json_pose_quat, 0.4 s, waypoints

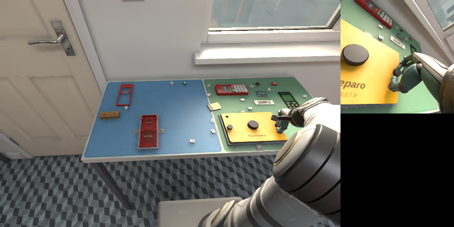R 381 -274 820, -2 1 -100, 90 -44 -2, 12, tips 14 22 91, 15 57 92, 5 37 62. Base. Head -3 48. Camera 18 154 1326, 67 -4 -74, -5 -100 0
{"arm": {"position": [0.381, -0.274, 0.820], "rotation": [0.009, -0.849, -0.529, 0.006], "gripper": 0.012, "thumb": [0.014, 0.022, 0.091], "index": [0.015, 0.057, 0.092], "middle": [0.005, 0.037, 0.062]}, "base": [0.000, 0.000, 0.000], "head": [-0.053, 0.839]}

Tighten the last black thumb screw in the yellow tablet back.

{"arm": {"position": [0.386, -0.273, 0.822], "rotation": [0.002, -0.521, -0.854, 0.001]}, "head": [-0.056, 0.839]}
